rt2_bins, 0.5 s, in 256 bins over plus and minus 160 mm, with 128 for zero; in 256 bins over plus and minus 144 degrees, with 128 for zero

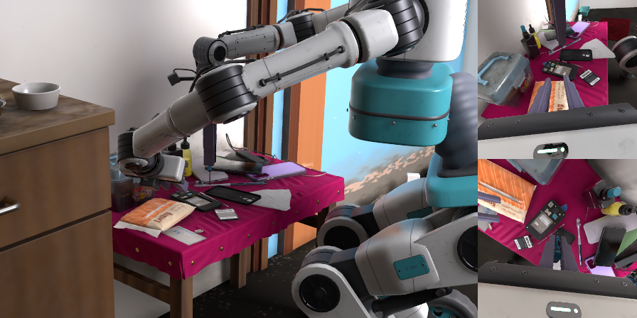R 480 -76 96, -1 0 -100, 14 -99 0, 12. L 509 76 80, -1 -82 -57, -100 1 0, 30. Base. Camera -95 1618 706, 27 -91 -32, -96 -29 2

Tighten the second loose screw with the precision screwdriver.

0 179 150 126 128 128 119 255 128 128 128 128 128 128 196 128 128 128
